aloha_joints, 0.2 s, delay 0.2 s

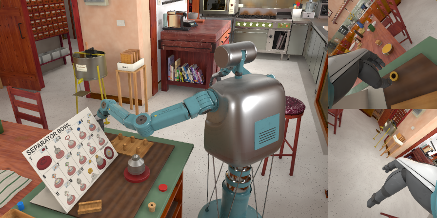R joints 63 43 -34 128 47 -109 52, 486 -219 1011, 0 0 -100, 100 0 0, 96, tips 15 -12 123, 21 106 124, 4 106 125. L joints 48 63 -23 66 42 -67 38, 541 651 890, 0 0 -100, -69 -72 0, 44, tips 15 -17 124, 21 -77 126, 4 -76 125. Torso joints 261. Base. Camera -835 1003 1697, 77 -46 -44, -52 -86 -1
[0.845, 1.104, -0.409, 1.151, 0.730, -1.176, 0.656, 0.46, 0.015, -0.017, 0.124, 0.021, -0.077, 0.126, 0.004, -0.076, 0.125, 1.095, 0.750, -0.601, 2.235, 0.829, -1.899, 0.908, 1.00, 0.015, -0.012, 0.123, 0.021, 0.106, 0.124, 0.004, 0.106, 0.125, 0.261, 0.000, 0.000, 0.000]

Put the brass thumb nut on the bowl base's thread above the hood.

[0.855, 1.072, -0.420, 1.100, 0.679, -1.164, 0.705, 0.46, 0.015, -0.017, 0.124, 0.021, -0.077, 0.126, 0.004, -0.076, 0.125, 1.095, 0.750, -0.601, 2.236, 0.829, -1.900, 0.908, 1.00, 0.015, -0.012, 0.123, 0.021, 0.106, 0.124, 0.004, 0.106, 0.125, 0.261, 0.000, 0.000, 0.000]
